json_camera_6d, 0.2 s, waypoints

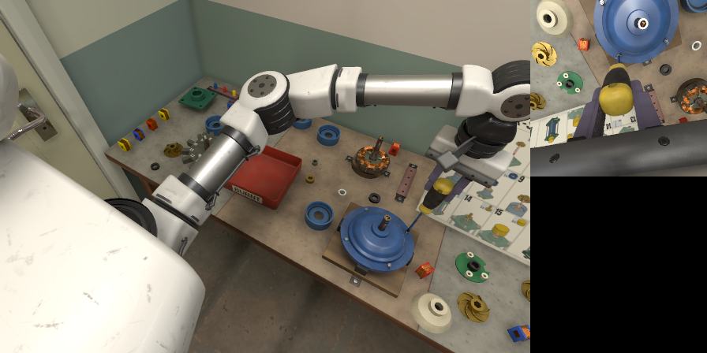R 342 25 583, -1 63 77, -74 -53 42, 30. Base. Camera 1499, -1 -63 -77
{"arm": {"position": [0.342, 0.025, 0.583], "rotation": [-0.675, 0.569, -0.470, -0.738, -0.526, 0.423], "gripper": 0.030}, "base": [0.000, 0.000, 0.000]}

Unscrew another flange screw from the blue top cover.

{"arm": {"position": [0.342, 0.027, 0.586], "rotation": [-0.297, 0.738, -0.605, -0.955, -0.234, 0.183], "gripper": 0.020}, "base": [0.000, 0.000, 0.000]}
